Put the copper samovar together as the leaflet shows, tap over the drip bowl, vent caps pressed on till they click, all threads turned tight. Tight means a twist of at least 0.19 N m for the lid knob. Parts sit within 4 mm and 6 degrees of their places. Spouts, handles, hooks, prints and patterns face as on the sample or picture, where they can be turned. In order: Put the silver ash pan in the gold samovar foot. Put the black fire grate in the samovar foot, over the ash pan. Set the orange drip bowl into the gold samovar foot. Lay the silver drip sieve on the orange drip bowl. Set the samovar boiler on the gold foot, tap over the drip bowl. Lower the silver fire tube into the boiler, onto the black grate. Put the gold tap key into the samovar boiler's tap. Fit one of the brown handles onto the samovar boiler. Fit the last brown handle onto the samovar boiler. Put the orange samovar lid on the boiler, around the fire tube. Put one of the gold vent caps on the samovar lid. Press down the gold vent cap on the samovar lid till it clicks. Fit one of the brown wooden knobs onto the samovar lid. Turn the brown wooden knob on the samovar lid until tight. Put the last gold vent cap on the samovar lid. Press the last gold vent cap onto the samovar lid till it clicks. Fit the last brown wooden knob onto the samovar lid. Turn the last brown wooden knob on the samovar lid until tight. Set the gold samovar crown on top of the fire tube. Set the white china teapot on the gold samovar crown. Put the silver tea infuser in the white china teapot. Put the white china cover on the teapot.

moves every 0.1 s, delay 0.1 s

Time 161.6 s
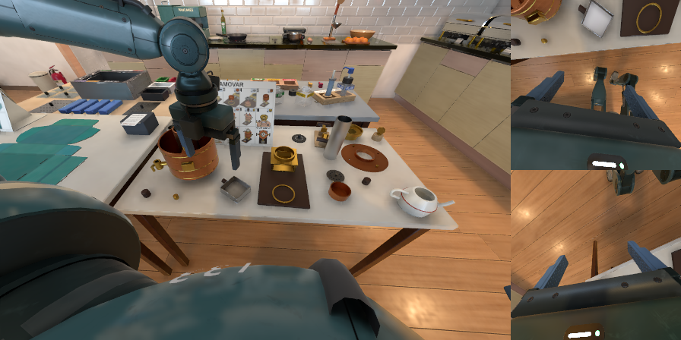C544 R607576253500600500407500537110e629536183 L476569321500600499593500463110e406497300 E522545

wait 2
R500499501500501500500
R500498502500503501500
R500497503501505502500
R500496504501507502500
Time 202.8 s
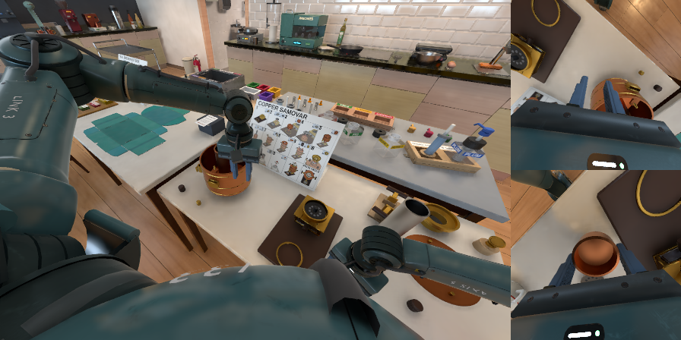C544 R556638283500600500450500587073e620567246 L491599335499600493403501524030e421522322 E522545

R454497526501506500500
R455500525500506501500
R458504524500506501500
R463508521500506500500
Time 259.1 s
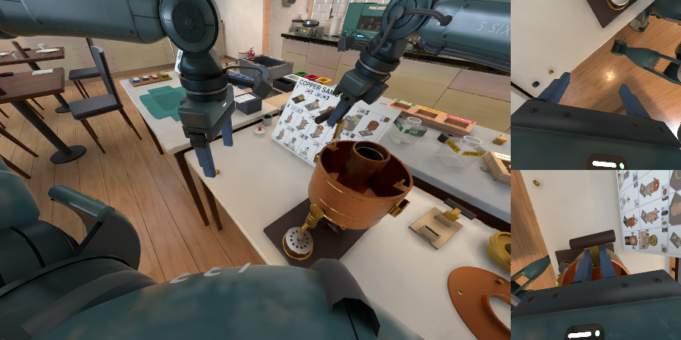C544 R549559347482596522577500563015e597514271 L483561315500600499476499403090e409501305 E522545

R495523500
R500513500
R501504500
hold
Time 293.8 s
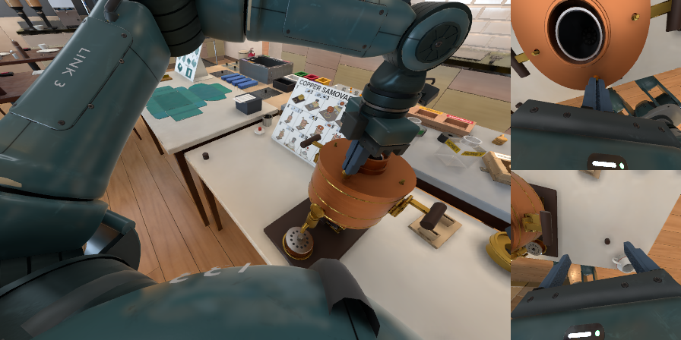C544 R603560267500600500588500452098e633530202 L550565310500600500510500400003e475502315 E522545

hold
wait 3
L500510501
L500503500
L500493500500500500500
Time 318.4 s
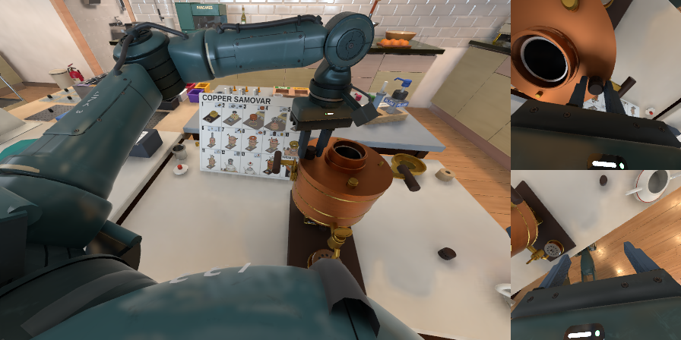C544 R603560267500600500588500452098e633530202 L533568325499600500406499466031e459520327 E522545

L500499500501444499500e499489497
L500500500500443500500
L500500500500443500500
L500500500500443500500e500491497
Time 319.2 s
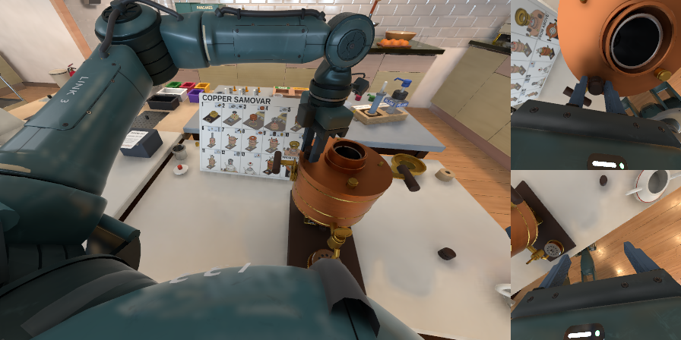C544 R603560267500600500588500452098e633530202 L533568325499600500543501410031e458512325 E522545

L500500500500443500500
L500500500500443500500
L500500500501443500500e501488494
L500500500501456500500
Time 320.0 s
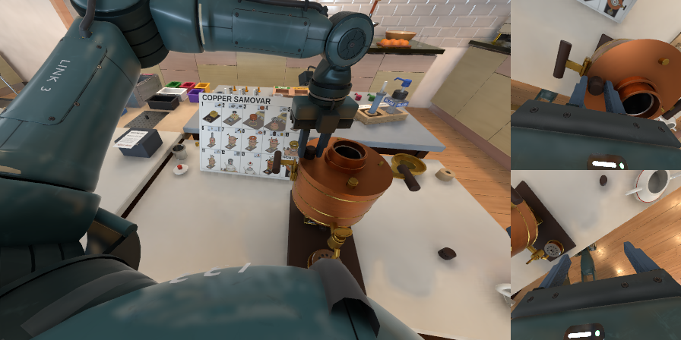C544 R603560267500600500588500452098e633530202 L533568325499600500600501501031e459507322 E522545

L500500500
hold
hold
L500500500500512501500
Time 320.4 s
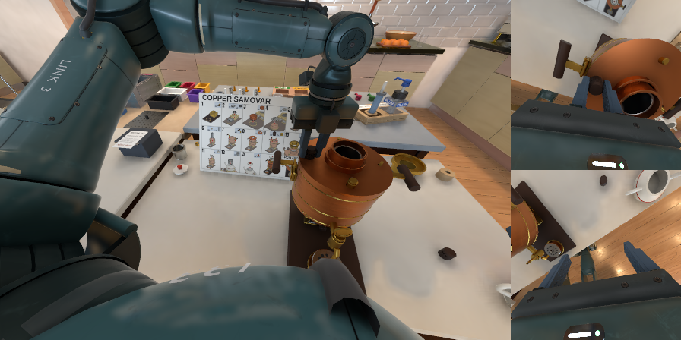C544 R603560267500600500588500452098e633530202 L533568325499600500600501501025e459507322 E522545

L500500500500534501500e500505503
L500500500500551500500
L500500500500557501500
L500500500500557501500e500510504
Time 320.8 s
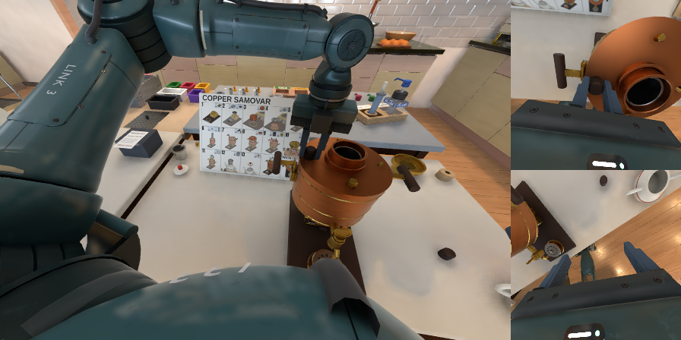C544 R603560267500600500588500452098e633530202 L533568325499600500586501450024e458511324 E522545

L500500500499557501500
L500500500499557501500e501508503
L500500500500557501500
L500500500500556501500
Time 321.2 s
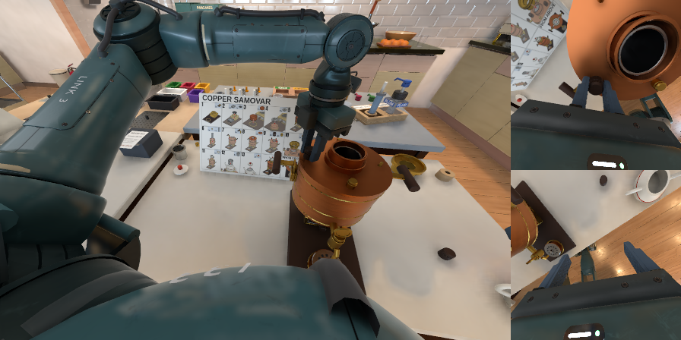C544 R603560267500600500588500452098e633530202 L533568325499600500521500402024e459515326 E522545

L500500500500556501500e501508502
L500500500500557501500
L500500500499557501500
L500500500499557501500e501507502
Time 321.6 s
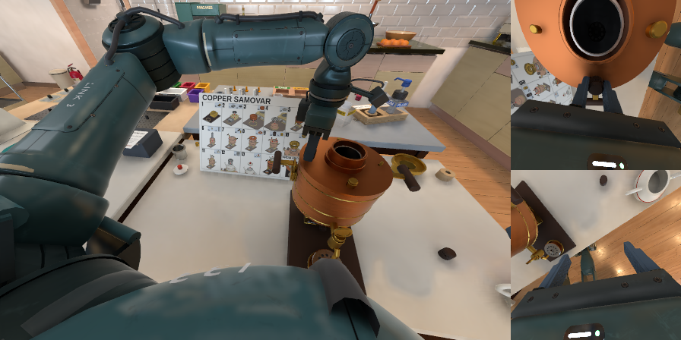C544 R603560267500600500588500452098e633530202 L533568325499600500451500413024e459518326 E522545

L500500500499557501500
L500500500499557501500
L500500500499557501500e501507502
L500500500499557501500
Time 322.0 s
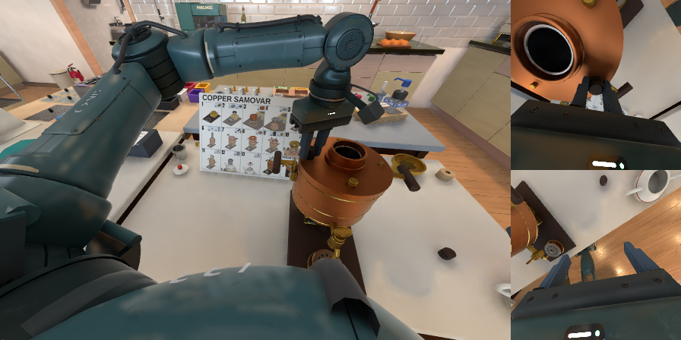C544 R603560267500600500588500452098e633530202 L534568325499600500401499489024e459522328 E522545

L500500500500557501500e501504501
L500500500500557501500
L500500500500557501500
L500500500500557501500e501506501
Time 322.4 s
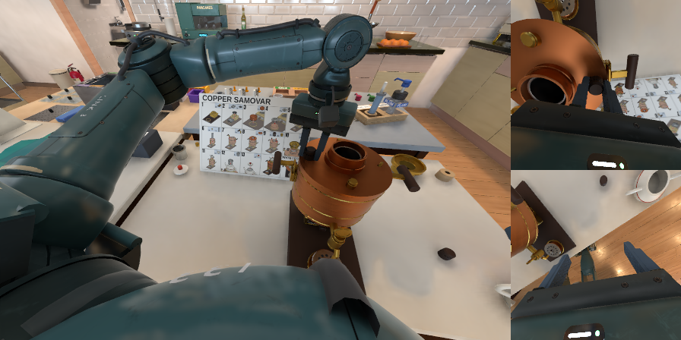C544 R603560267500600500588500452098e633530202 L534568325499600500425500566024e459525328 E522545

L500500500500557501500
L500500500500544501500
L499500500500522501500
L500500500500506501500
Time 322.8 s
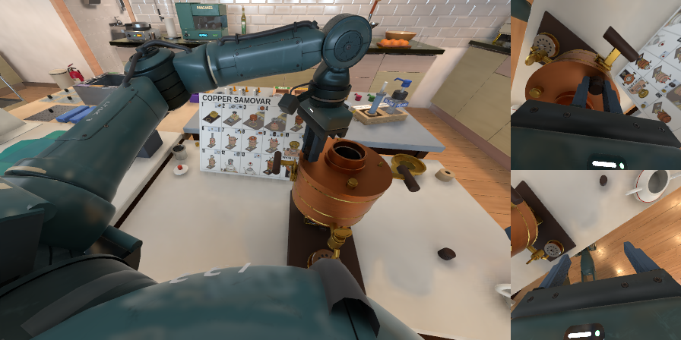C544 R603560267500600500588500452098e633530202 L534568325500600500485500599024e460527329 E522545

hold
hold
L500500500500500501510
L500500500500500500506
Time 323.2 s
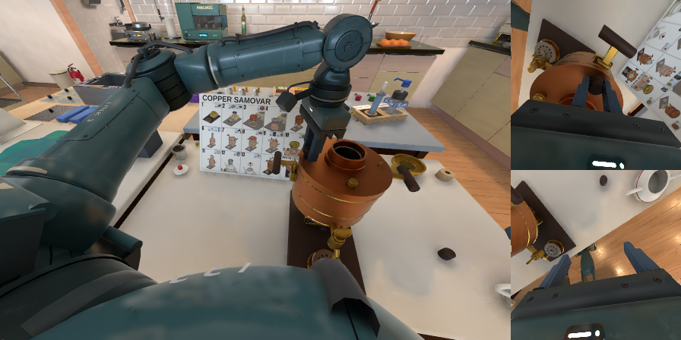C544 R603560267500600500588500452098e633530202 L534568325499600500487500599026e460527329 E522545

L500500500500500500500
hold
L500500500500488500500e500495499
L500500500500466500500
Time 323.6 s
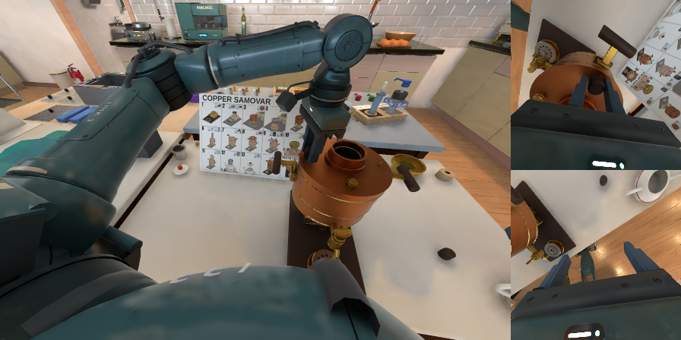C544 R603560267500600500588500452098e633530202 L533568325499600500487500599030e460527329 E522545

L499499500501449500500
L499500500501443500500e499494499
L500500500500444500500
L500500500500444499500e499491498
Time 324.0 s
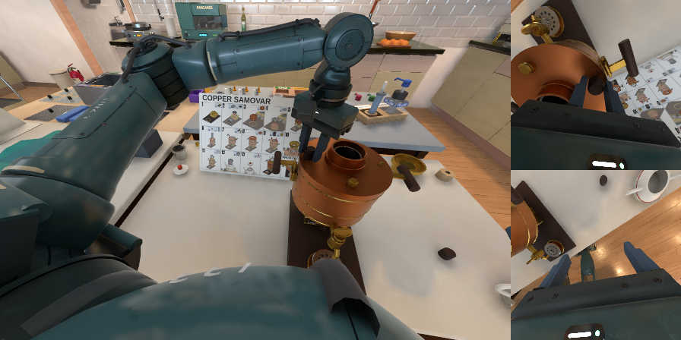C544 R603560267500600500588500452098e633530202 L533568325499600500430499572030e460525328 E522545

L500500500501443499500
L500499500501443500500
L501499500500443500500
L500500500500443500500e499492498
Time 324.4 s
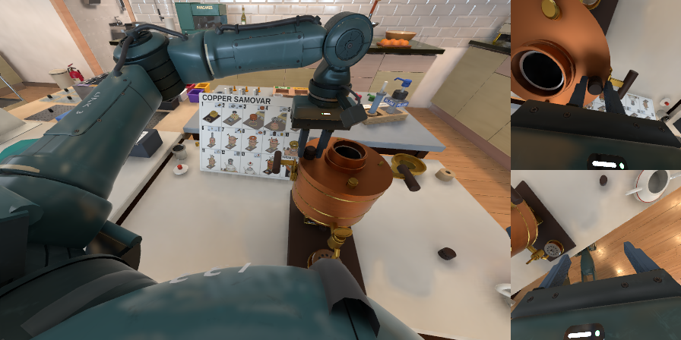C544 R603560267500600500588500452098e633530202 L533568325499600500401499486030e459521327 E522545

L500501500501443500500
L500500500501443499500
L500500500500444499500e499492498
L500500500500444500500
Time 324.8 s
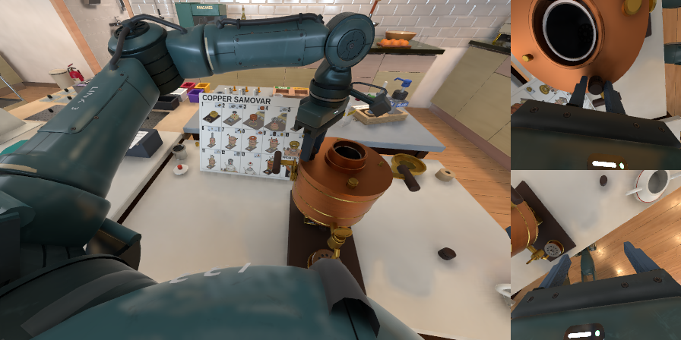C544 R603560267500600500588500452098e633530202 L534568325499600500435499424030e459519327 E522545

L500500500500443500500
L500500500501443499500e499491497
L499500500501443499500
L500499500500443499500e500489496
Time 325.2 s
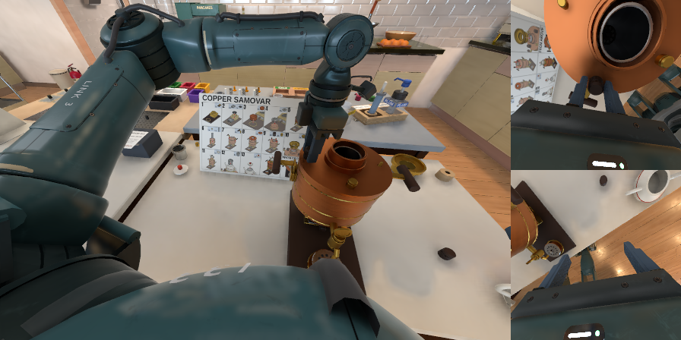C544 R603560267500600500588500452098e633530202 L533568325499600500512500401030e459515326 E522545

L500500500500443500500
L501500500500443500500e501488495
L500500500500455500500
L500499500500478499500
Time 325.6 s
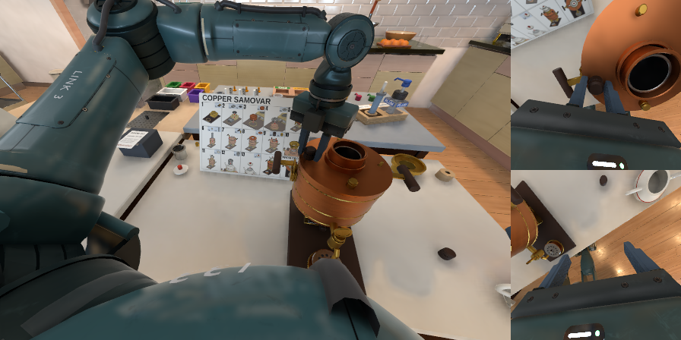C544 R603560267500600500588500452098e633530202 L533568325498600500587501450030e459510324 E522545

hold
L500500500500500500500
L500500500500500500489
hold
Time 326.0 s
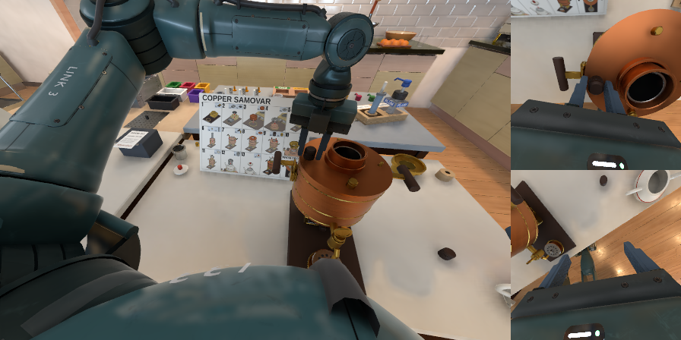C544 R603560267500600500588500452098e633530202 L533568325499600500592501460030e459510323 E522545

hold
hold
L500500500500513500500
L500500500500535501500
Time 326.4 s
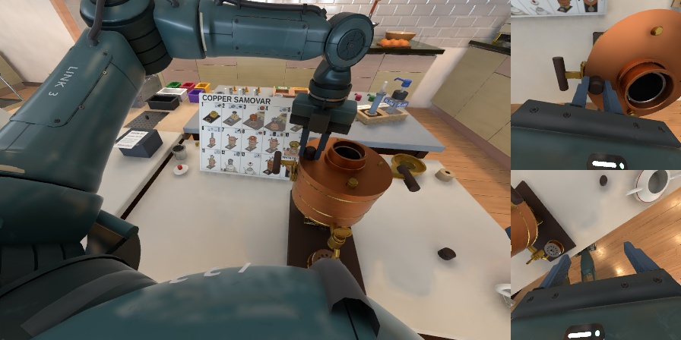C544 R603560267500600500588500452098e633530202 L533568325499600500592501460025e458510324 E522545

L500500500500551501500e500508503
L500500500500556501500
L500500500500557501500
L500500500500557501500e501509503
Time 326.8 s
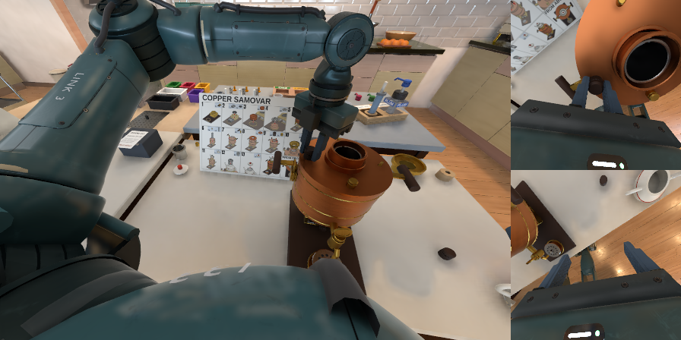C544 R603560267500600500588500452098e633530202 L533568325499600500541501409025e458515325 E522545

L500500500500557501500
L500500500499556501500e501506502
L500500500499557501500
L500500500500557501500
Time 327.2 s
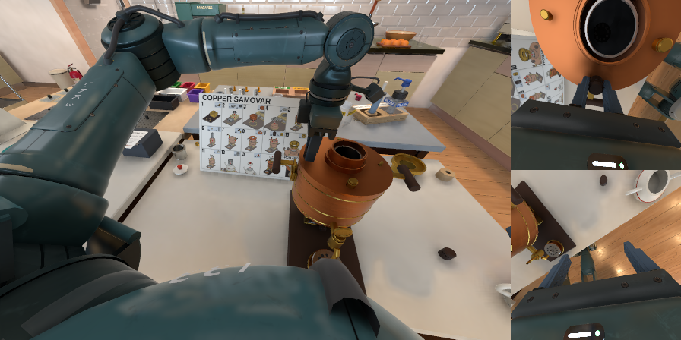C544 R603560267500600500588500452098e633530202 L533568325499600500460500408025e459518326 E522545

L500500500499557500500e500507502
L500500500499557501500
L500500500500557501500
L500500500500557501500
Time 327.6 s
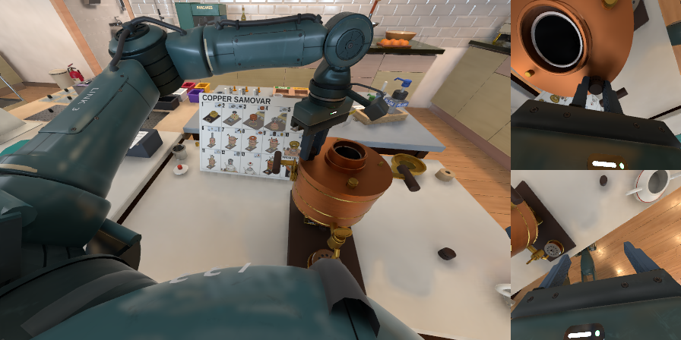C544 R603560267500600500588500452098e633530202 L533568325499600500409499459025e459520327 E522545

L500500500499557501500e501505501
L500500500499557501500
L500500500499557501500
L500500500500557501500e501505501
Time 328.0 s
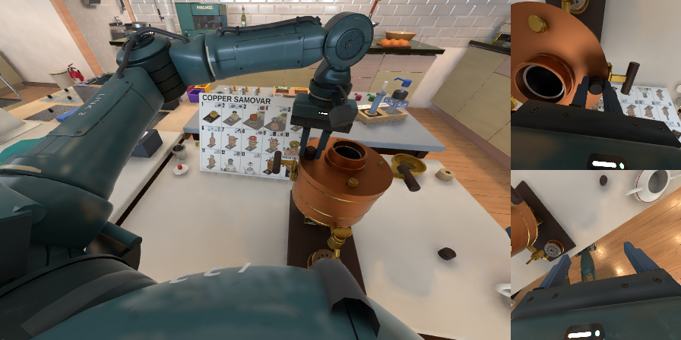C544 R603560267500600500588500452098e633530202 L534568325499600500413499549025e460524328 E522545

L500500500500557501500
L500500500500557501500
L500500500500544501500
L500500500500523500500
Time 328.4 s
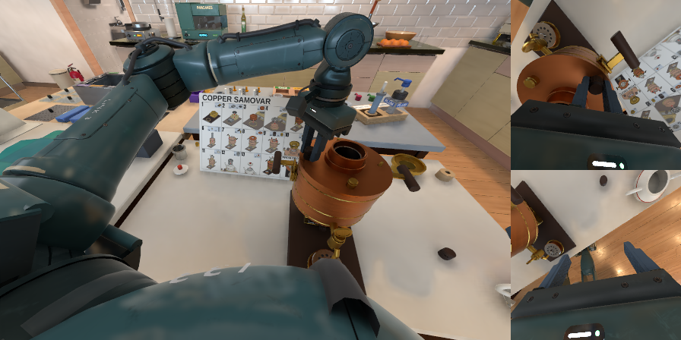C544 R603560267500600500588500452098e633530202 L534568325499600500468500595025e460526328 E522545

hold
hold
hold
L500500500500499500510
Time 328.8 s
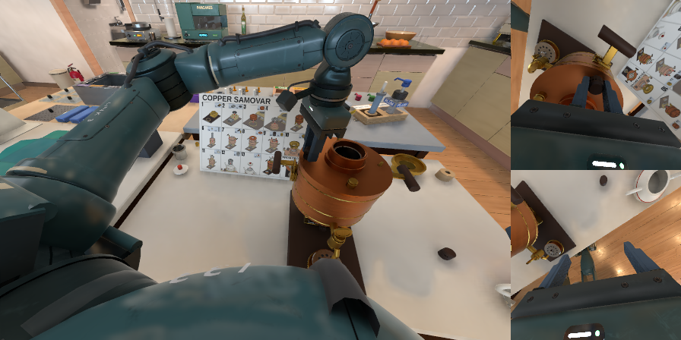C544 R603560267500600500588500452098e633530202 L534568325499600500488500599025e460527329 E522545

L500500500500500500506
L500500500500500500500
hold
L500500500500487500500e499495499
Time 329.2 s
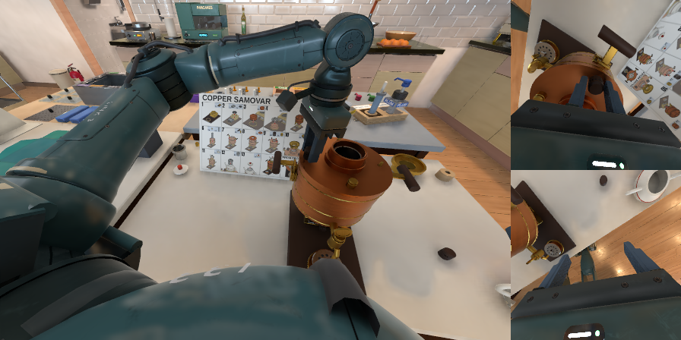C544 R603560267500600500588500452098e633530202 L533568325499600500487500599031e460527329 E522545

L500500500500465500500
L500500500500449499500
L500500500500444499500e498493499
L499500500501443500500
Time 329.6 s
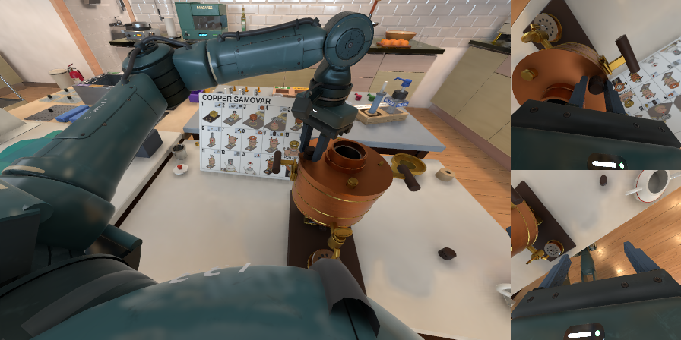C544 R603560267500600500588500452098e633530202 L533568325499600500430500572031e460525328 E522545

L500499500501444500500
L500500500500444500500
L500500500500443500500e499492498
L500500500501442500500
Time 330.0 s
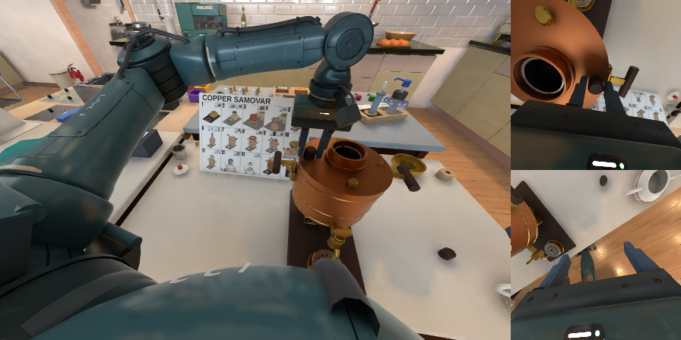C544 R603560267500600500588500452098e633530202 L533568325498600500400498497031e459522328 E522545

L500500500501443499500
L500501500500443499500e498492498
L500500500500444500500
L500499500500443500500
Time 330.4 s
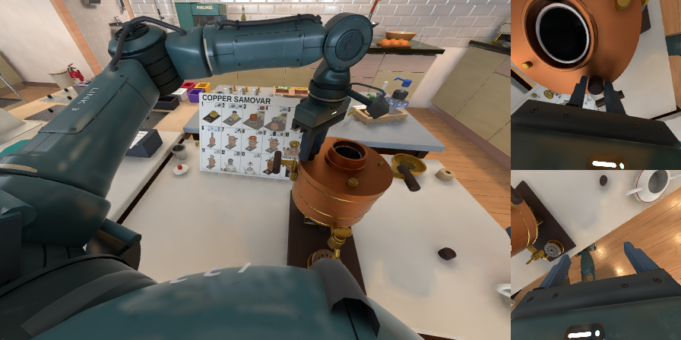C544 R603560267500600500588500452098e633530202 L533568325499600500428499431031e459520327 E522545

L500500500501443500500e499492498
L500500500501443499500
L501500500501443499500e499491497
L500500500500443500500
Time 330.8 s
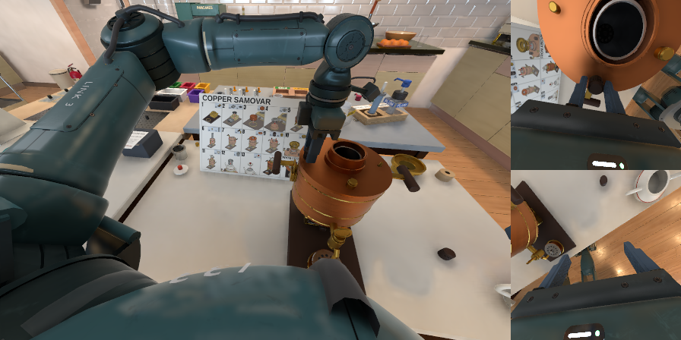C544 R603560267500600500588500452098e633530202 L533568325499600501513501401031e459516326 E522545

L500499500500443500500e500489496
L500500500500443499500
L500500500500444499500e499490496
L500500500500456500500
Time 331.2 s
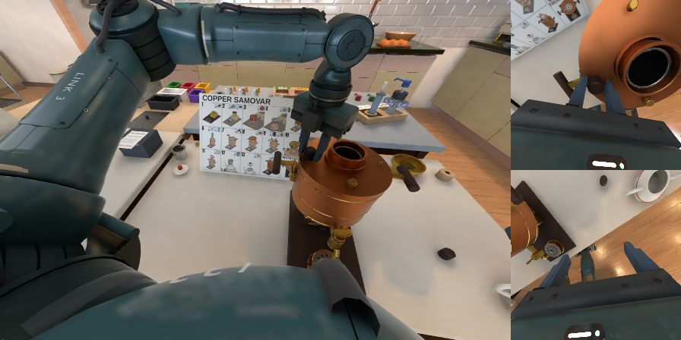C544 R603560267500600500588500452098e633530202 L533568325499600500575501434031e459512325 E522545

L500499500500477500500
hold
hold
L500500500500501500488
